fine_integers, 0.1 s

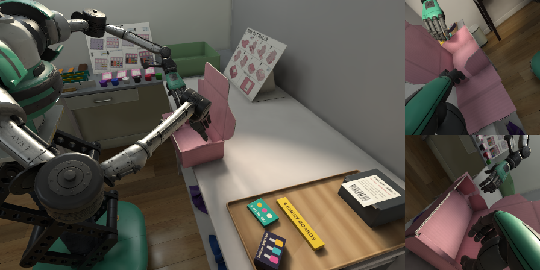R 525 -94 882, 35 6 -94, -8 100 3, 34, tips 15 23 124, 20 72 125, 4 71 125, -13 71 121, -27 74 109. L 484 241 836, 1 -4 -100, -14 99 -4, 96, tips 15 37 107, 21 -130 107, 3 -130 108, -12 -131 104, -31 -124 84. Base. Camera 364 -720 1346, 20 78 -59, 96 -27 -3
52504,-9388,88205,-1094,27815,643,3379,1520,2264,12385,2049,7191,12513,355,7094,12484,-1263,7137,12131,-2699,7358,10905,48419,24148,83556,-2151,31269,-608,9600,1483,3670,10658,2108,-12962,10655,349,-12981,10811,-1249,-13079,10438,-3060,-12429,8435,0,0,0

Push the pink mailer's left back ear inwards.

52381,-6822,85495,-1059,29365,185,3377,1465,2264,12372,2052,7173,12515,357,7102,12482,-1259,7128,12127,-2706,7374,10905,48407,24172,83497,-2178,31275,-578,9600,1566,3596,10640,2118,-12941,10694,351,-12988,10847,-1241,-13130,10479,-3079,-12552,8252,10,6,0
